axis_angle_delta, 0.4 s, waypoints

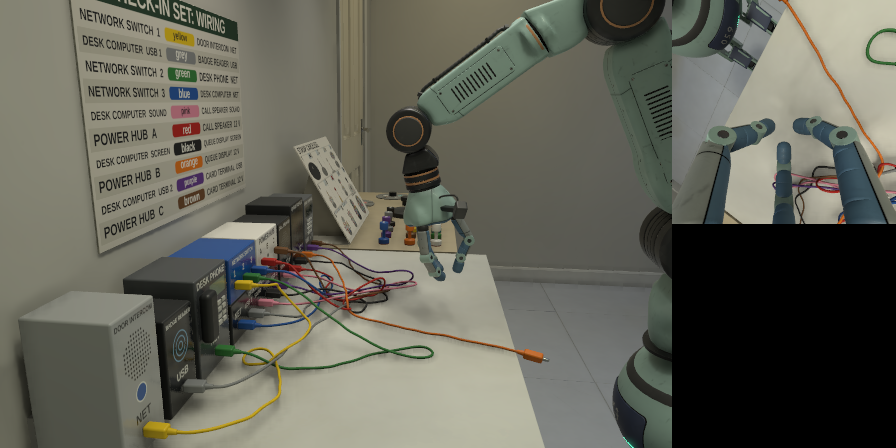R 339 -28 92, -26 -4 -97, 96 8 -26, 25, tips 0 -20 146, 18 10 147, -18 10 147. Base. Camera 354 903 381, 18 -96 -22, -98 -19 -1

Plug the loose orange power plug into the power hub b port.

position: -3.7 5.8 -1.3; rotation: 0.06 0.74 -0.66 27.7; gripper: 2.5; thumb: 0.0 0.0 0.0; index: 0.0 0.0 0.0; middle: 0.0 0.0 0.0
base: 0.0 0.0 0.0
